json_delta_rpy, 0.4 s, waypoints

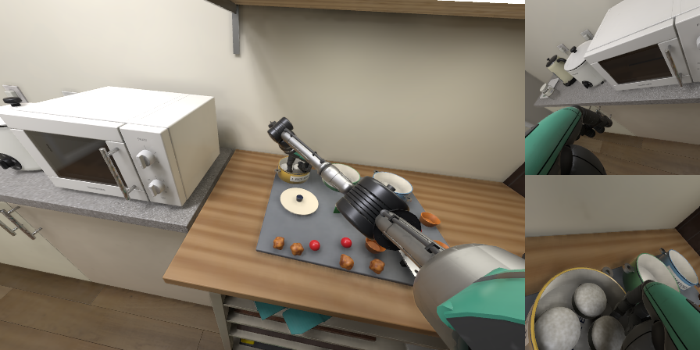R 641 -400 43, 0 -1 -100, -4 -100 1, 27, tips 14 18 124, 15 75 126, 6 44 67, -10 41 60, -21 40 55. L 419 331 313, 0 0 -100, -98 -17 0, 96, tips 15 12 123, 21 -106 124, 4 -106 125, -13 -107 122, -28 -104 102. Base. Camera 151 -34 459, 74 -32 -59, -36 -93 5

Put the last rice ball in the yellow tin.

{"right": {"position": {"x": 0.6, "y": 0.0, "z": -4.8}, "rotation": {"roll": 0.6, "pitch": 0.1, "yaw": 0.6}, "grip": 0.30, "thumb": {"thumb_x": 0.0, "thumb_y": -1.0, "thumb_z": 0.0}, "index": {"index_x": -0.1, "index_y": 1.8, "index_z": 0.1}, "middle": {"middle_x": 0.0, "middle_y": 0.0, "middle_z": -0.1}, "ring": {"ring_x": -0.1, "ring_y": 0.2, "ring_z": -0.2}, "little": {"little_x": 0.9, "little_y": 0.2, "little_z": 0.2}}, "left": {"position": {"x": -0.5, "y": -0.2, "z": 0.0}, "rotation": {"roll": -0.1, "pitch": -0.3, "yaw": -0.7}}, "base": {"forward": -0.3, "left": -0.4, "turn_left": 0.0}}
